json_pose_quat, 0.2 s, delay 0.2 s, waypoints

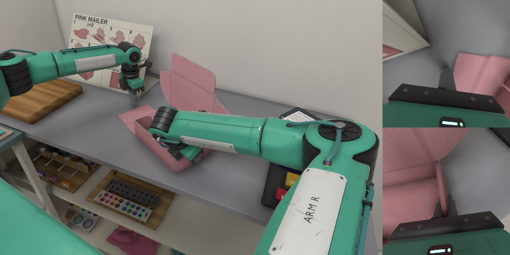R 599 36 870, 48 -17 -86, -32 -95 1, 9. L 738 406 869, -1 1 -100, -33 -94 -1, 0. Base. Camera 99 -220 1423, 69 38 -61, 51 -86 4
{"right": {"position": [0.599, 0.036, 0.870], "rotation": [0.046, 0.952, -0.157, 0.257], "gripper": 0.009}, "left": {"position": [0.738, 0.406, 0.869], "rotation": [0.003, -0.986, 0.166, 0.004], "gripper": 0.000}, "base": [0.000, 0.000, 0.000]}

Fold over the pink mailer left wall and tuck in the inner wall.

{"right": {"position": [0.603, 0.033, 0.861], "rotation": [0.050, 0.946, -0.159, 0.278], "gripper": 0.000}, "left": {"position": [0.739, 0.406, 0.857], "rotation": [0.006, -0.986, 0.166, 0.001]}, "base": [0.000, 0.000, 0.001]}
